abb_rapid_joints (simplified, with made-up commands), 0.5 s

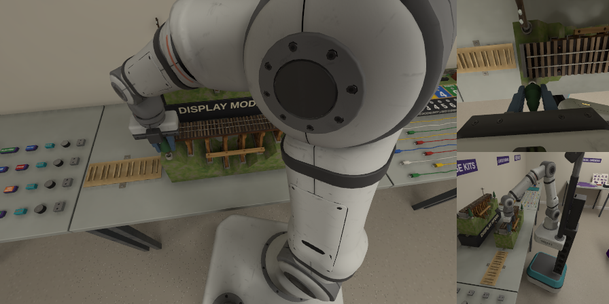R joints -61 14 111 0 55 43, 284 400 202, 0 0 -100, 31 -95 0, 31. Torso joints 503. Base. Head 10 57. Camera -7 162 672, 54 9 -84, 17 -98 0
MoveAbsJ [-60.8,13.6,110.9,-0.1,55.4,42.9], v10, fine, tool0;
g_MoveTo 30.6;
Set_torso [503.4];
Set_base [0.0,0.0,0.0];
Set_head [10.0,56.6];

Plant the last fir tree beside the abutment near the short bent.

MoveAbsJ [-61.0,14.2,111.4,-0.1,54.3,43.1], v10, fine, tool0;
g_MoveTo 24.6;
Set_base [0.1,0.0,0.0];
